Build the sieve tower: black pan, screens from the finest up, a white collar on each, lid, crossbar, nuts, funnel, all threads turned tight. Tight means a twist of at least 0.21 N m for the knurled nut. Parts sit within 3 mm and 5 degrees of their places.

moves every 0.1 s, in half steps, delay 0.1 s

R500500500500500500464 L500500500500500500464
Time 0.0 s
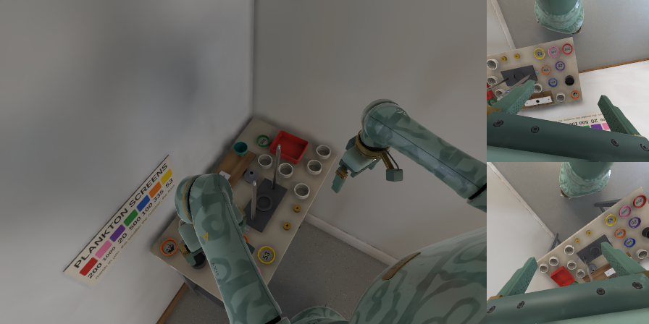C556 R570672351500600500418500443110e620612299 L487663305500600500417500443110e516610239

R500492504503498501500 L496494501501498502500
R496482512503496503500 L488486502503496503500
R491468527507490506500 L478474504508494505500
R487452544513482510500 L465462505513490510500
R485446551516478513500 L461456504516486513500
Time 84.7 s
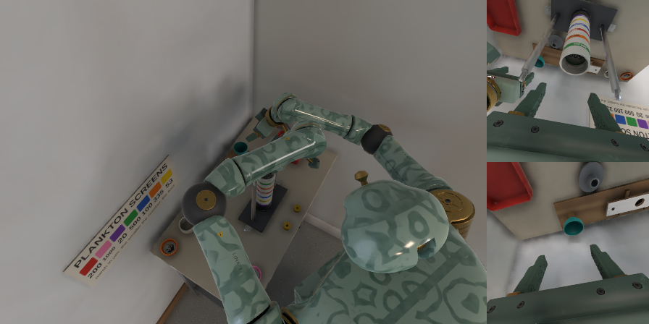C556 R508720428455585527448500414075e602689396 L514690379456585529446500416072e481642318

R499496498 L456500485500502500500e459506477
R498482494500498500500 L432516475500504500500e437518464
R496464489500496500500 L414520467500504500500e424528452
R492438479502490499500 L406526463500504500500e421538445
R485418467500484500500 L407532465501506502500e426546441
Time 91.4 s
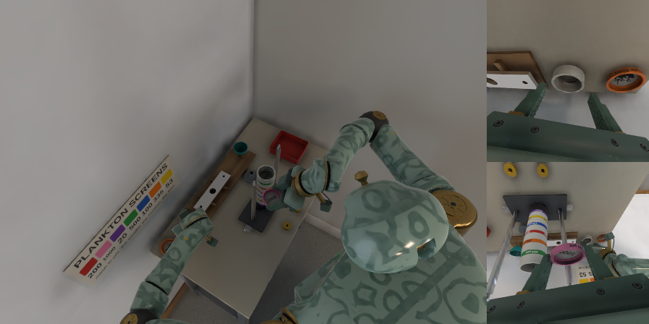C556 R521700358450585519464499407057e597672399 L449753354466585540424500434072e443692265

R480488587500524500500e519500504
R480504570502516499500
R489508543503510501500
R495506519
R500502504500502500500
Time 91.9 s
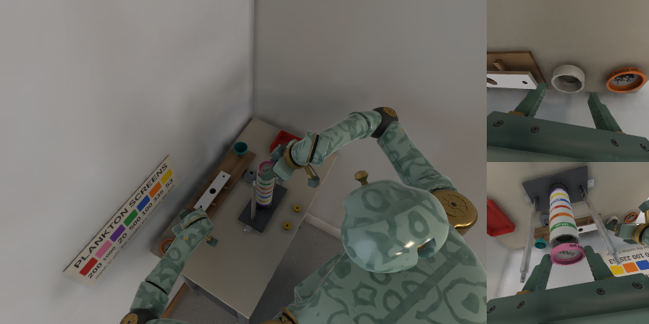C556 R517699376455585527448500414057e600674399 L449753354466585540424500434072e443692265

hold
hold
R499512496 L504516500
R498522494 L507532502
R499524496 L504534500
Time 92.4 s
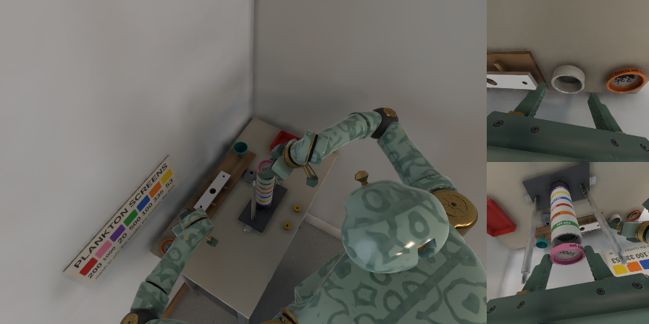C556 R517701376455585527448500415057e600676399 L450755354466585540424500434072e444694266

R501518497 L502526499
hold
L499504498
hold
hold
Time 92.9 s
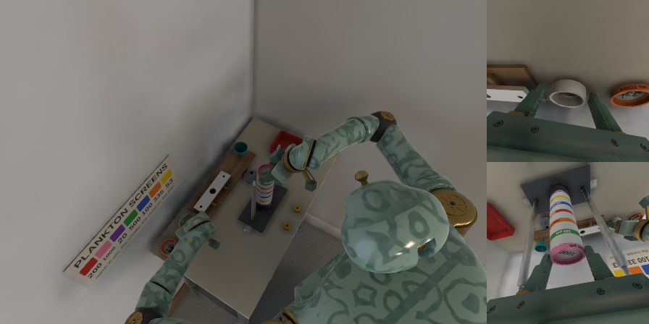C556 R517704376455585527448500415057e600677399 L450760355466585540425500434072e445696266

R500500500500500500515 L502498499500500500480
hold
hold
L500498500
R501496497 L500496500
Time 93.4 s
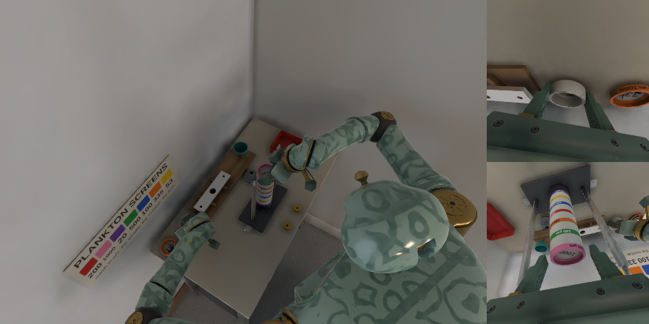C556 R517704376455585527448500415072e600678399 L450760355466585540425500434057e445696266

R501482497500498500500 L500484500501500502495
R500466500501494502500 L502468499
R499442503500488500500 L508442503500500500500
R496424506502482499500e497464503 L516422509
R485428517502478499500 L526412511500502500500e490460519
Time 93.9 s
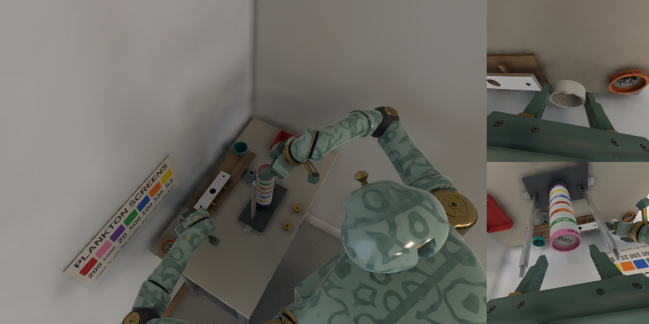C556 R516692377453585524456500410072e600671399 L452748356465585540424500435057e443691267

R476448531500478500470 L534412517500504500500e493458526
R468466555500474500500 L540414521
R467480575501470502500 L545416523499498498500
R471496584501468502500 L550418523499496498500
R475512585501466502500 L554420524500494500500
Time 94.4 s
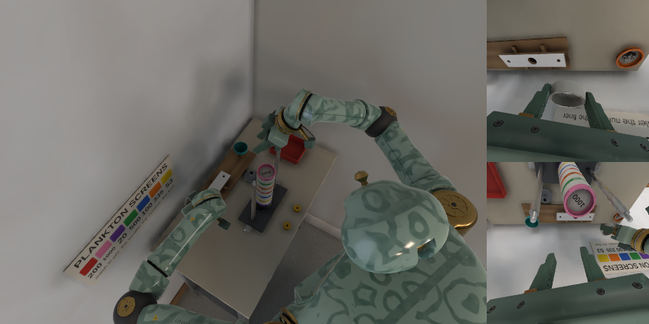C556 R508684393448585510481500402042e598674399 L463725361466585540424501435057e443680277

R483536573501466502500 L557424525500492500500
R492556561501468502500e494556490 L562428527500490500500
R500574543503468501500 L566432526500488500500
R505586528502466499500 L568436525500486500500
R507590517502466499500 L572440526500486500500
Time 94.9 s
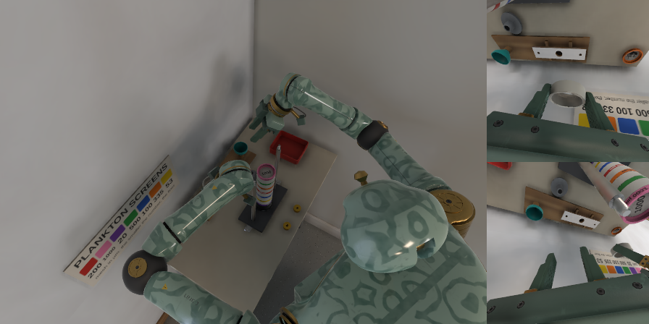C556 R506700408448585492514500401042e597688396 L480706368462585536431500427057e450665296

R505594509503466501500 L576444524500486500500
R505598502501468502500 L580448525499484498500
R503600497500468500500 L584452523499484498500
R502598493502470499500 L585460520500486500500
R500596489503474501500 L584470517502488499500
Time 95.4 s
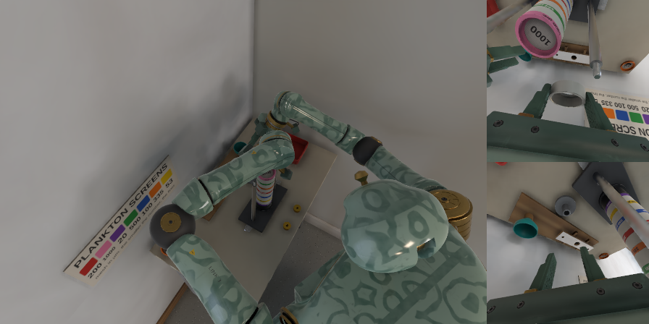C556 R507727408452585477543500410042e596701391 L501693374457585530443499418057e469646312

R497594486503476501500 L579492510502490499500
R495588487500480500500 L568516504499492498500e553494531
R494564490500486500500 L548524501499494498500e538510526
R497540493502492499500 L530522499
R500518496 L514512499
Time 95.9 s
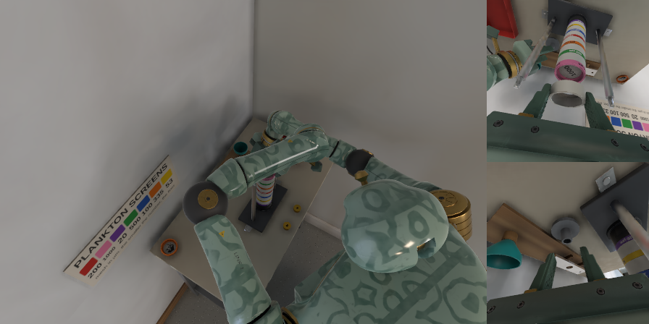C556 R506748405457585469558500418042e592708385 L517696376455585527449500414057e482643320

R499504498
hold
hold
R502510499 L499506498
R504522499 L499514498
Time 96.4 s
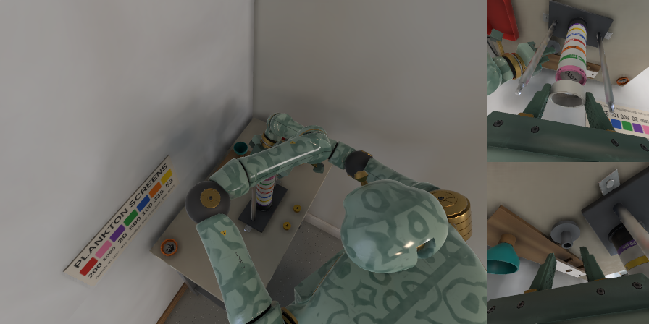C556 R506750405457585470558500418042e592708385 L518697376455585527449500414057e482644320

R501530497 L499520498
R499530498 L499520498
R502526499 L501514497
R502518499 L502510499
R500508500 L502506499
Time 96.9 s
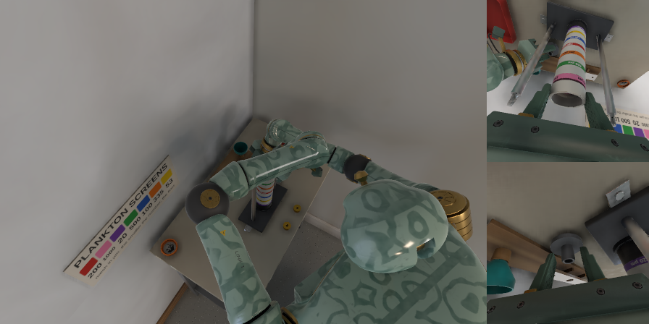C556 R506757405457585470558500418042e591711383 L518702376455585527449500414057e482647321

R500502500
hold
hold
R500498500500500500473 L499500498500498500515
hold
hold
